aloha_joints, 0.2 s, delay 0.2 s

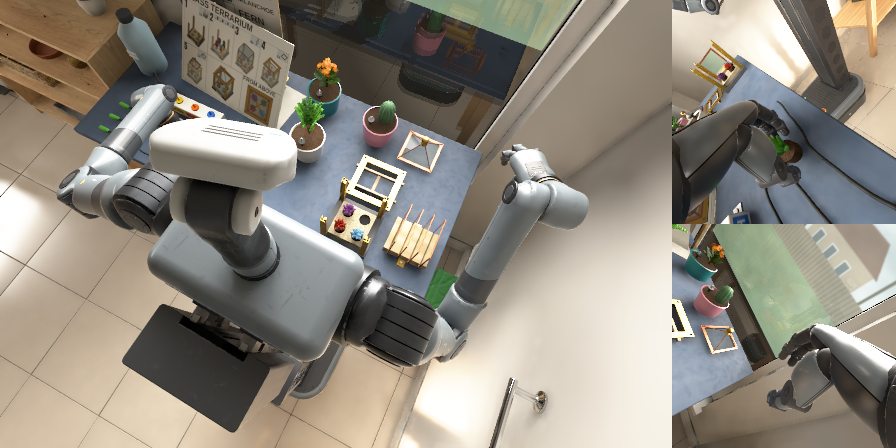R joints 8 25 17 127 43 -86 -26, 543 -341 1174, 33 -8 -94, 80 54 24, 51, tips 17 13 123, 27 80 124, 6 80 124, -13 40 66. L joints -16 55 7 86 90 -89 -118, 314 517 883, 9 5 -99, 17 98 7, 50, tips 17 -13 124, 27 -80 125, 6 -80 125, -13 -40 67. Torso joints 817. Base. Camera -15 -147 1924, 31 14 -94, 47 -88 3
[-0.280, 0.966, 0.124, 1.503, 1.562, -1.551, -2.052, 0.53, 0.017, -0.013, 0.124, 0.027, -0.080, 0.125, 0.006, -0.080, 0.125, -0.013, -0.040, 0.067, 0.137, 0.433, 0.290, 2.222, 0.752, -1.497, -0.461, 0.53, 0.017, 0.013, 0.123, 0.027, 0.080, 0.124, 0.006, 0.080, 0.124, -0.013, 0.040, 0.066, 0.817, 0.000, 0.000, 0.000]

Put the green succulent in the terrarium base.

[-0.278, 0.965, 0.122, 1.500, 1.560, -1.549, -2.053, 0.42, 0.017, -0.018, 0.124, 0.027, -0.075, 0.125, 0.006, -0.074, 0.125, -0.013, -0.040, 0.066, 0.137, 0.433, 0.290, 2.222, 0.751, -1.497, -0.461, 0.53, 0.017, 0.013, 0.123, 0.026, 0.080, 0.124, 0.006, 0.080, 0.124, -0.013, 0.040, 0.066, 0.817, 0.000, 0.000, 0.000]
